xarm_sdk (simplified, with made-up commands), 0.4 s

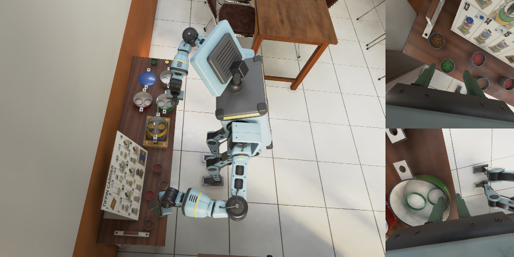R 401 -182 36, 0 0 -100, -100 0 0, 28. L 428 550 125, 25 7 -97, 26 -97 0, 67. Base. Camera 383 841 1586, -7 -47 -88, -99 -4 10
right.set_servo_cartesian([400.5, -182.2, 36.2, -180.0, 0.2, -89.9])
right.set_gripper_position(216)
left.set_servo_cartesian([427.7, 550.2, 124.9, 179.9, -14.9, 15.1])
left.set_gripper_position(516)
base.move(0.0, 0.0, 0.0)

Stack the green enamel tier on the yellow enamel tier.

right.set_servo_cartesian([400.8, -181.3, 27.5, -179.9, 0.2, -89.8])
left.set_servo_cartesian([427.6, 550.1, 125.0, 179.9, -14.9, 15.1])
base.move(0.0, 0.1, 0.0)
